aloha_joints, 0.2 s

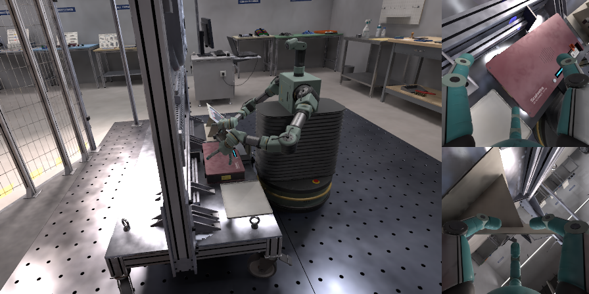R joints 39 35 -65 93 50 -153 162, 521 -407 483, 34 -87 -35, 30 -25 92, 52, tips 0 -34 135, 30 17 135, -29 17 135. L joints 51 50 -55 91 108 -67 128, 570 213 538, 30 -60 -74, -21 -80 56, 142, tips 0 82 146, 71 -41 147, -71 -40 147. Torso joints 33. Base. Camera 701 1651 1306, -9 -89 -44, -99 12 -4
[0.890, 0.878, -0.961, 1.594, 1.890, -1.175, 2.236, 1.00, 0.000, 0.082, 0.146, 0.071, -0.041, 0.147, -0.071, -0.040, 0.147, 0.679, 0.602, -1.141, 1.616, 0.876, -2.678, 2.826, 0.37, 0.000, -0.034, 0.135, 0.030, 0.017, 0.135, -0.029, 0.017, 0.135, 0.033, 0.000, 0.000, 0.000]

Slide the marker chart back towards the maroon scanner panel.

[0.890, 0.879, -0.961, 1.594, 1.890, -1.175, 2.236, 1.00, 0.000, 0.082, 0.146, 0.071, -0.042, 0.147, -0.071, -0.040, 0.147, 0.677, 0.636, -1.139, 1.606, 0.808, -2.575, 2.751, 0.37, 0.000, -0.034, 0.135, 0.029, 0.017, 0.135, -0.030, 0.017, 0.135, 0.033, 0.000, 0.000, 0.000]
